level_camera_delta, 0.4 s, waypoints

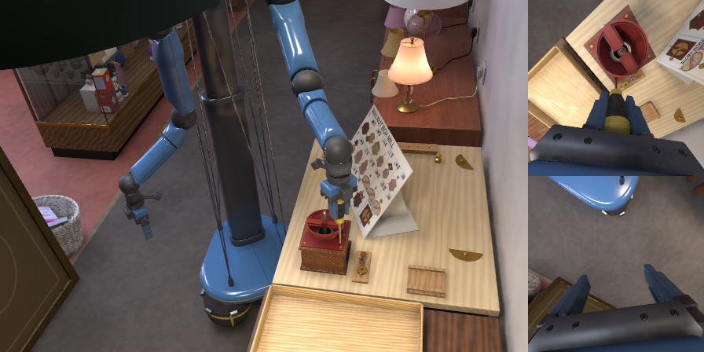R -617 1385 1510, 0 100 0, 53 0 -85, 94. L 112 1056 1157, 0 100 0, 87 0 48, 30. Base. Camera 2111, -6 61 79, 99 10 0

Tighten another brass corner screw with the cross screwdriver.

R500500500 L499500499499389501470 B500500500
